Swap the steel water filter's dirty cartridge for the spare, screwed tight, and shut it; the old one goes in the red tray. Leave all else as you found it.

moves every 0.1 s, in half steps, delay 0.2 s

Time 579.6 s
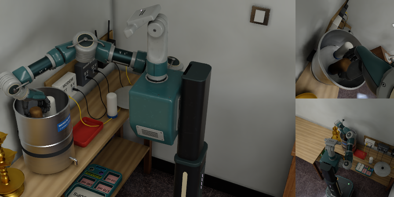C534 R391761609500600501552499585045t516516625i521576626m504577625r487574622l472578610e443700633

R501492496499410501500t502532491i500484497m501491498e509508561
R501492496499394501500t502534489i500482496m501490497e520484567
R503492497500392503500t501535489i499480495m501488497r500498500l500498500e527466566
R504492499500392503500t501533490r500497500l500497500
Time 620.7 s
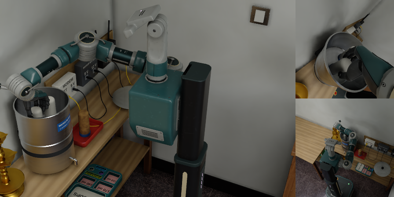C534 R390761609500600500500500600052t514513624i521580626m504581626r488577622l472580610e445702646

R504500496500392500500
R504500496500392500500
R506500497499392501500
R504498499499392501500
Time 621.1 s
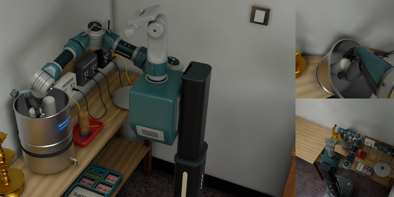C534 R391761608500600501429500571055t515512624i521581626m504582626r488582622l472583610e453698662

R504500499499394501500
R503500497500398500500
R503500497499404499500
R500500500497410500500
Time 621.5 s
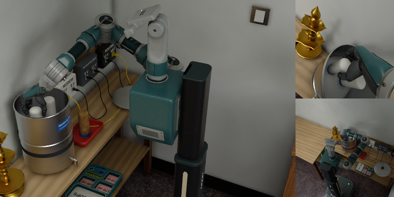C534 R392761608499600501400499501055t515512624i521581626m504582626r488582622l472583610e463702678

R501500501497416500500
R500500500499442501500
R500500497499474501500
hold
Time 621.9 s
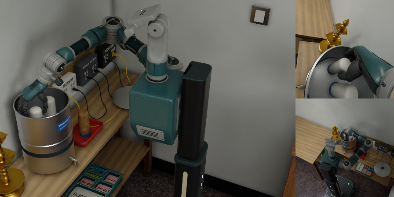C534 R392761608500600500419500442055t515512624i521581626m504582626r488582622l472583610e467708684

hold
Rt500502500i500499500m500498500r500499500
R501498499500504500500t500506500i500495500m500494500r500495500l500496500
R500498497500508500500
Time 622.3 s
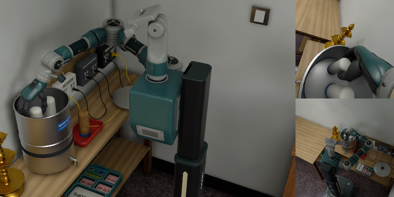C534 R392761608499600499422499437054t515512624i521581626m504582626r488582622l472583610e467709684

R500498497501510499500t500505500i500495500m500494500r500495500
R501500496501516499500t501500500i500499500m500499500r500494500l500496500
R501500496500526500500t502513498i500493499m500497499r500494500l500494500
R500500497500550500500t503527494i500487498m500493498e493488490
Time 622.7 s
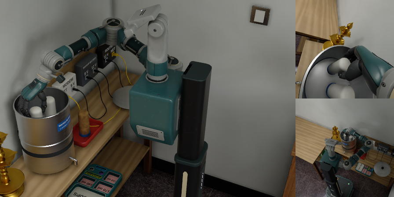C534 R392761608500600500417500444046t514515625i521577626m504576626r488575622l472579610e467708684

R500500497500572500500t504536489i499482496m500490497
R499500496501588499500t503534490
R496500496501598499500t503535489i499480495m500488496r500498500l500497500
R496500496501604499500t503532491m500488497
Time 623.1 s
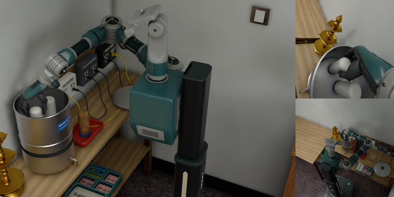C534 R392761608500600499401500487042t515519624i521576625m504575625r488571622l472574610e464704680

R494500497503608500500t504529492i499483496m501490497r500498500
R496500499503608500500t504526494i499486497m501491498
R496500499503608500500t504522495i499489498m501493498
R497500500501608499500t504519496i500490498
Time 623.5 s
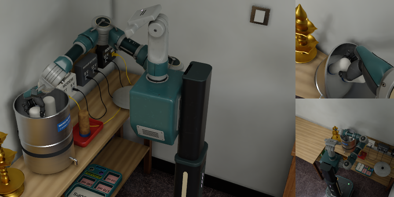C534 R391761608500600500419500558042t513518624i521575625m504575625r488569622l472571610e454700664

R497500500501606499500t505518497i500491499m500494499e464498410
R497500500501606499500t505517497i500492499
R499500501501608499500t505520497i499491499
R499500501501608499500t506521496i499490498m501493498e477522427
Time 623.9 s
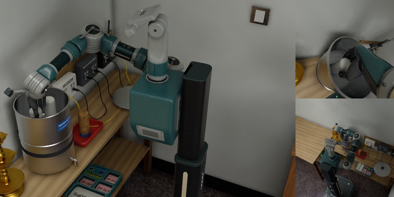C534 R391761609499600500482500598043t512517624i521575625m504575626r488569622l472571610e446700647

R500502500501608499500i499489498e485498420
R500500500501584499500t506521496e496486438
R500500500500544500500t506522496m500492498
Rt506523495i500487497m500491498
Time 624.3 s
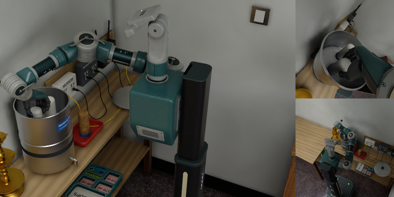C534 R391761609500600501551499586042t513518624i521575626m504576626r488569622l472571610e443701633

R500500500i500486497
hold
R500500500499498499500t503512498i500493499m501495499
R500500500499494499500t499500500i499500500m500499500
R500500500500490500500t500499500i500501500m500501500r500501500l500501500
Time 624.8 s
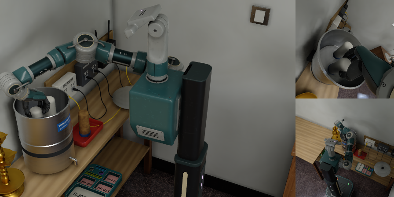C534 R391761609500600501555499583042t513518624i521576625m503576626r488569622l472571610e443701632

R500500500499486501500t500499500i500502500m500502500r500502500l500502500e498502507
R501500499499464499500t501499500i500502500m500502500r500503500l500503500e501510524
R503502497499428499500t501498500i500503500m500502500r500504500l500504500e503522552
R501500496499402501500t501494500i500504500m500504500r500509500l500509500e509518569
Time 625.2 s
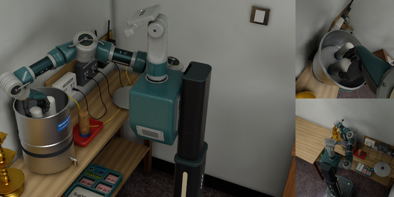C534 R390761609500600501543499590047t513516624i521578625m503578626r488571622l472573610e443701635

R501498496499392501500t501496500i500503500m501503499r500510500l500510500
R501496496499392501500i500501500
R504496496499392501500t501500500
R504498496500392500500
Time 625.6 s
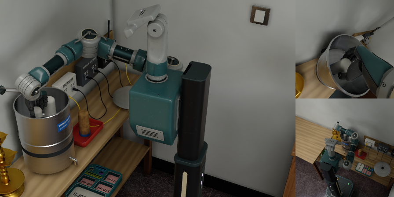C534 R390761609500600500471500596055t514512624i521581625m504582625r488581622l472583610e447701649

R503500497500392500500l501500500
R503500497499392501500
R506500497499392501500
R506500497499394501500
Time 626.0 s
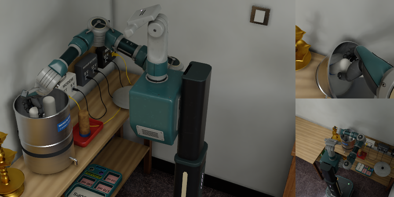C534 R391761608500600500412500547055t515512624i521581625m504582625r488582622l472584610e456699667

R504500499500398500500
R503500500500404500500
R500500500497410500500
R500500500497416500500
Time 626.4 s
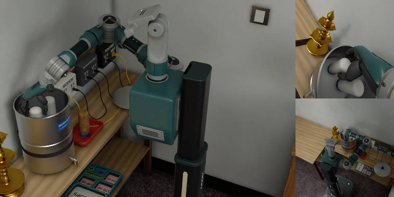C534 R392761608500600501403500475055t515512624i521581625m504582625r488582622l473584610e465704680

R500500500499442501500
R500500497499474501500
hold
hold
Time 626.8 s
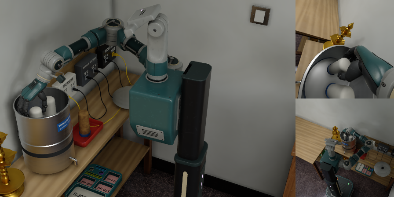C534 R392761608499600500422499437055t515512624i521581625m504582625r488582622l473584610e467709684

R501500499501502499500t500501500i500499500m500499500r500499500l500501500
R501500499501504499500t500505500i500495500m500495500r500495500l500495500
R503500497500506500500l500491500
R503500497500510500500t500505500i500495500m500495500r500495500
R501500499500516500500t500499500i500495500m500495500r500495500l500497499
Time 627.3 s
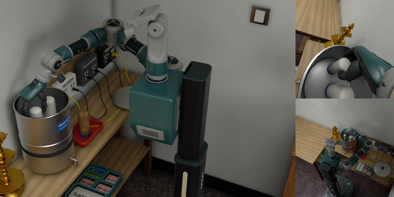C534 R392761608500600500421500439049t515514624i521578626m504579625r488579622l473581610e467709684

R500500497500528500500t501500500i500499500m500499500l500498500
R500500497501550499500t502513498i500494499m500498499r500496500l500498500e493486490
R501500496501572499500t503527494i500487497m500495498
R499498496500588500500t503535490i499481495m500491498
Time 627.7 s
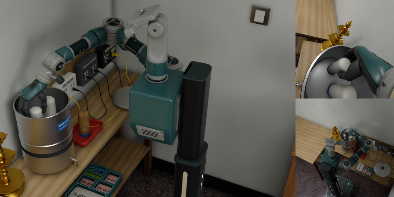C534 R392761608500600499412499452046t514515624i521576626m504576625r488573622l473575609e466707683

R497498494500598500500i499481495m500491498
R496498496501604499500t503534490i499479495m500489498r500498500l500498500
R496498496503606500500
R496498499503608500500t504532491i499481496m501490498
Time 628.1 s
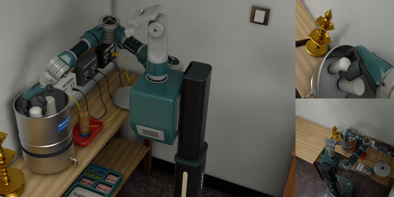C534 R392761608500600499401500514042t514518624i521575625m504575625r488571622l473574609e459701673

R497500500501608499500t505528493i499485497m501492498
R497500500501608499500t505524494i499487497m501493498
R497500500501606499500t505521496i499489498m500494499e464498410
R497500500501608499500t504518497i499490498m500495499
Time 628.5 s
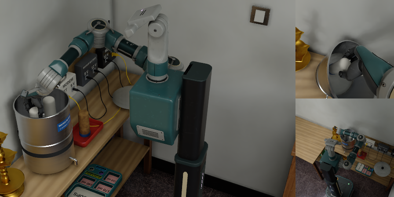C534 R391761609500600500439500579042t513518624i521574625m504575625r488569622l473572609e449701656

R499500501501608499500t504517497i500491498
R500500500501608499500e479522429
R500502500501606499500t505519497e487496423
R500500500500584500500t506523495i499488498m501493498e493486438
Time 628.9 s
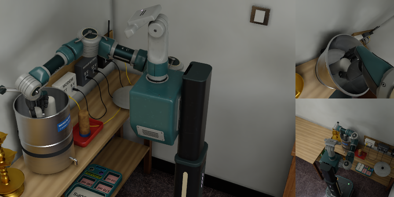C534 R391761609500600501511499599043t512517624i521574625m504575625r488569622l473572609e444703640

R500498500499544501500t506526494i499486497m501492498
Rt506526494i499484497
Rt506527493i499482496m500490497r500499500l500499500
hold
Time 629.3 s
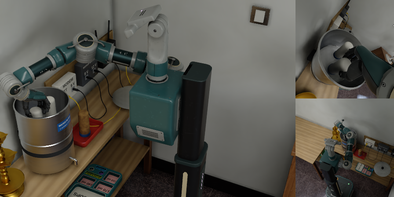C534 R391761609500600501555499583042t513518624i521575625m504576625r488569622l473572609e443701633

Rt503514498i500491499m500495499
R500500500499496499500t499500500i501500500m501500500r500501500l500501500
R500500500499490499500t500499500i500501500m501501500r500502500l500502500
R500500500499486499500t500499500i500502500m501502500r500503500l500503500e500504506
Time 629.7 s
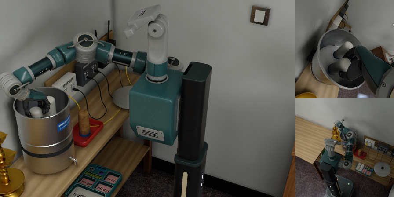C534 R391761609500600501555499583043t513518624i521575626m503576625r488569622l472571609e443701633

R501500499500464500500t500499500i500502500m500502500r500503500l500503500e501510524
R501500496499428501500t501498500i500503500m500503500r500503500l500503500e503514550
R501500496497402500500t501495500i500504500m500504500r500509500l500509500e510514568
R503498497499392501500t502496500m500503500r500510500l500509500
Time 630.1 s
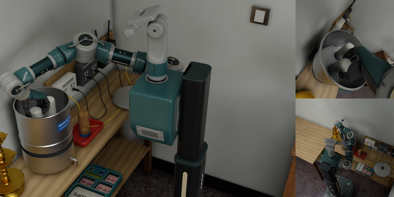C534 R390761609500600501537499593047t513515624i521578626m504578625r488572622l472574609e443702638

R503498497499392501500t502498500
R503496494499392501500r500503500
R503500494500392500500
R504500496500392500500
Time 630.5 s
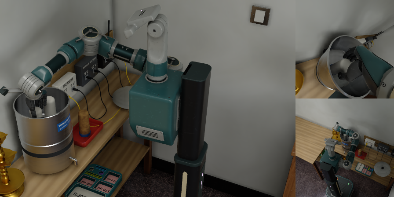C534 R390761609500600500462500592054t515512624i521581626m504581625r488582622l472583609e449699654

R506500497500392500500
R504498499499392501500
R504500499499394501500
R504500499499398501500
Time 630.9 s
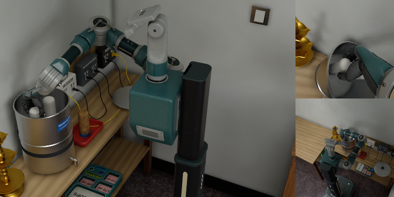C534 R391761608500600501408500538055t515512624i521581626m504581625r488582622l472584609e458699671

R503500497497404500500
R501500499497410500500
R500500500499416499500
R500500500499442501500
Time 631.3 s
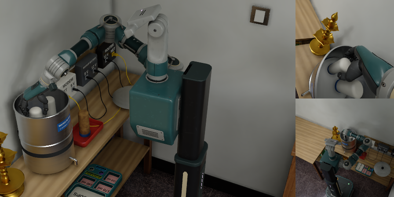C534 R392761608500600500406500467055t515512624i521581626m504581625r488582622l472584609e466705682

R499500499499474501500
R501500499
hold
R503500497500500500500
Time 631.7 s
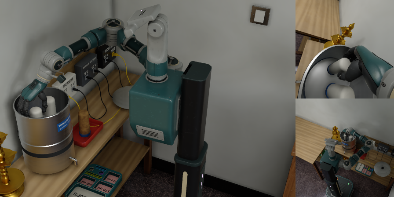C534 R392761608499600500422499437055t515512624i521581626m504581625r488582622l472584609e467709684

hold
Rt500505500i500496500m500496500r500496500l500497500
R500500497500502500500t500506500i500495500m500495500r500495500l500496500
R500500497500506500500i500495500m500495500r500495500l500496500
R500500497501508499500t500504500i500495500m500495500r500495500l500496500
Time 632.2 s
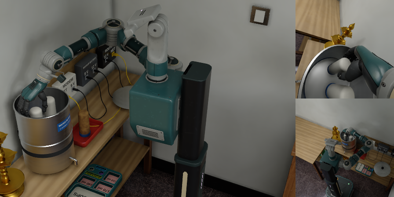C534 R392761608499600499422499437050t515514624i521579626m504580625r488580622l472582610e467709684

R500500497501510499500t501508499i500496499m500498499r500494500l500494500
R500500497500518500500t502521496i500489498m500495498
R501500496500530500500t503534490i499484496m500493497
R500500497500554500500t504535490i499482496m500492498e492488489
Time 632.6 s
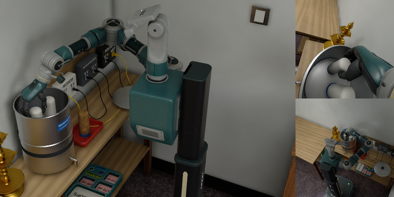C534 R392762608500600500418500442044t515516624i521576625m504575625r488573622l472575609e467708684

R499498496501574499500t504535490i499480496m501490498r500498500l500498500
R497498494503590500500
R496500496503600500500t504533490i499480496
R496500496501606501500t504530492i499483496m500491498
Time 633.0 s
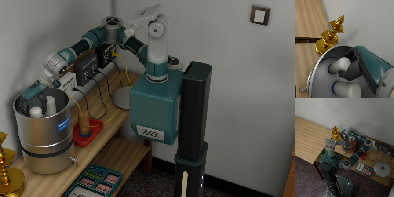C534 R392762609500600500402500481042t514519624i521576625m504575625r488571622l472573609e464704679

R496500496500608500500t504526494i499486497m500493498
R494500497501608499500t504522495i499488498m500494499
R496500499501608499500t504519496i499490498m500495499
R496500499503608500500t505518496i499491498m500496499
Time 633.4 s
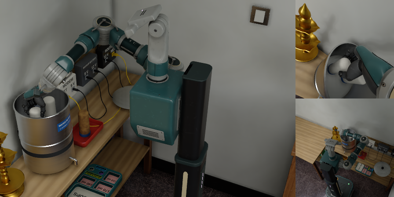C534 R391762608500600499415500553042t513518624i521575625m504575625r488570622l472572609e454700664

R497500500501608499500t505518497e464500410
R497500500501608499500t506521496m501495499
R497500500501608499500t506527494i500487498m501493499
R499502501501606499500t507530492i500485497m501492498e477520427
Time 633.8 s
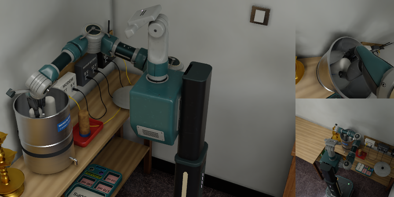C534 R391762609500600500476500597043t513517624i520575625m503575625r488570622l472572609e446701647

R499502501501606499500e489490422
R499500501501578499500i500483497m501490498r500499500l500498500
R499500501500536500500t506528493e498494472
Rt506526494
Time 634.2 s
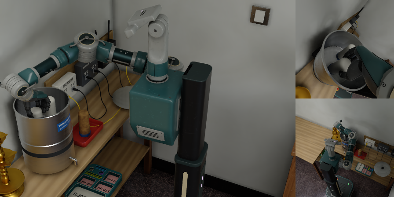C534 R391762609500600501548499587042t513519624i521576625m503576625r488570622l472572609e443702633

Rt506524495i499484497m501490498
R499500501t506521496i499486498m501491498
R499500501499498501500t503510498i499494499m500496499
R499500501500494500500t500500499i501500500m500501500
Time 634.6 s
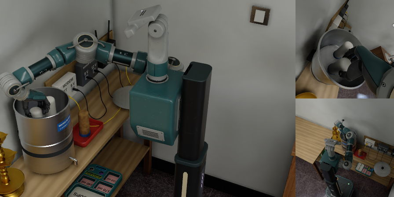C534 R391762609501600501555499583042t514519624i521576626m504576626r488569622l472570609e443701632

R499502501500490500500t500499500i500501500m500501500r500501500l500501500e500508508
R500500500500486500500t500499500i500502500m500502500r500503500l500503500e500508511
R501500499499458499500t501499500i500503500m500502500r500503500l500504500e504508530
R504500496499420501500t500497500i500504500m500504500r500505500l500505500e505512554
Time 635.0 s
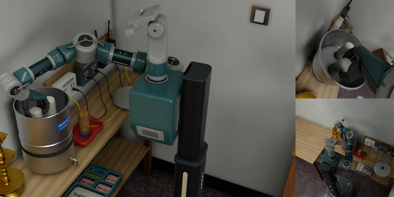C534 R390762609500600501550499587046t513516624i521577626m503578626r488570622l472571610e443702634

R504498496499398501500t501494500i500504500m500505500r500511500l501509500e511512572
R503498497499392501500t501496501i500502500m501502500l501508500
R501498496499392501500l500507500
R503498494500392500500t501501500
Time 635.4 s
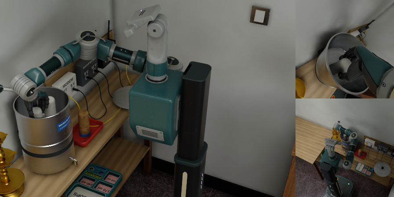C534 R390762609500600500486500599055t514511624i521581626m503583626r488580622l473581610e446702647

R504498496500392500500
R504498496499392501500
R506500497499392501500
R504500499500392500500
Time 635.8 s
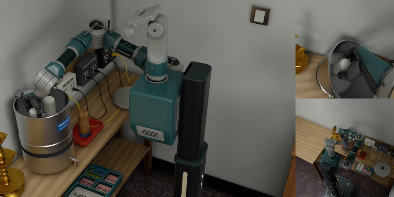C534 R391762608500600500420500560054t515512624i521581626m504582626r488582622l472584610e454699663

R504500499500396500500
R501500499499400501500
R501500499497404500500
R503500500497412500500
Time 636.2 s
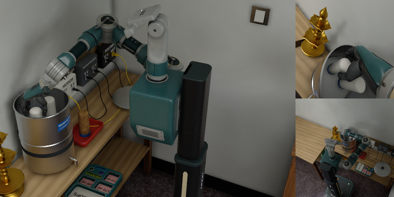C534 R392762608499600501401499488054t515512624i521581626m504582626r488582622l472584610e463703679

R501500499497420500500
R500500500499448501500
R499500499500478500500
hold
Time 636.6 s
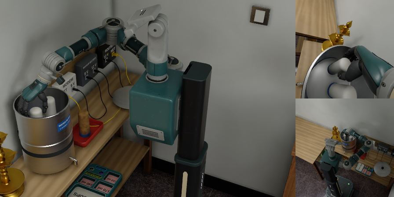C534 R392762608499600499421499439054t515512624i521581626m504582626r488582622l472584610e467709684

hold
R501500499500502500500t500503500i500498499m500497499r500498500l500499500
R501500499500506500500t500508500i500492499m500491499r500492500l500494500
R503500497500508500500i500492500m500491500r500491500l500493500
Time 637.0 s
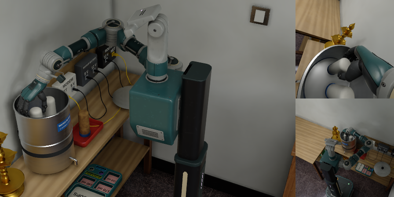C534 R392762608500600500422499437053t515513624i521581625m504581626r488582622l472584610e467709684

R501500496500510500500t501508499i500497500m500499500r500495500
R501500496500516500500t502520496i499493499m500499499
R501500496500526500500t504533491i499486497m500495498
R499500496501548499500t504534491i499484497m500493498e492486489
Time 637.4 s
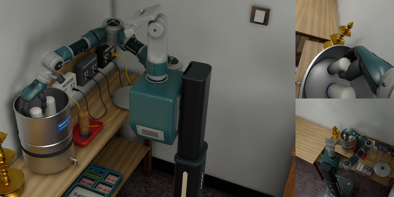C534 R392762608500600499418499442045t514516624i521576625m504576625r488574622l472577610e467709684

R497500494501572499500t504535490i499480496m500489498r500499500l500498500
R497500494501588499500t504534489m500488497r500496500l500495500
R496500496501598501500
R496500496503604500500m501490497
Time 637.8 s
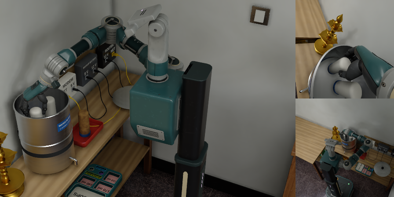C534 R392762608500600499401500486042t514519624i521576625m504576625r488573622l472575610e464704680

R494500497503608500500t505535489
R494500497501608499500
R494500500501608499500
R496500501503608500500
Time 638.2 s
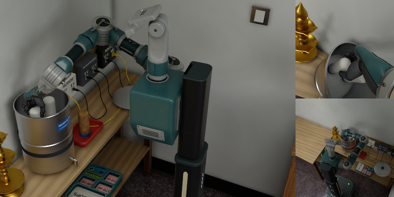C534 R391762608500600500418500557042t512519624i521575625m504576625r488570622l472572610e454700665

R497502500503608500500t508536488e462504412
R496502501501608499500
R497500503501608499500
R499500501501586499500
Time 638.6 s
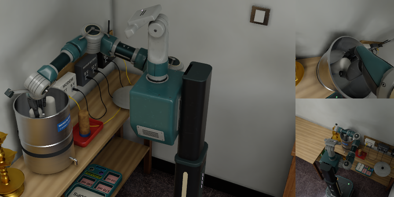C534 R391762608500600500481500598042t512519624i521575625m504576625r488570622l472572610e446701648

R499500501501544499500
R501500501500514500500t512535489m500488497
hold
hold
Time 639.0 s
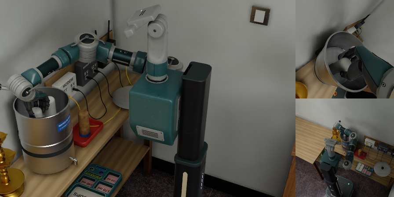C534 R391762609500600501519499598041t509520624i522575625m504577625r488570622l472572610e443705641

R501500501500516500500t513535488e499494487
R500500503500528500500
R500500503500524500500t514535488e497496483
hold
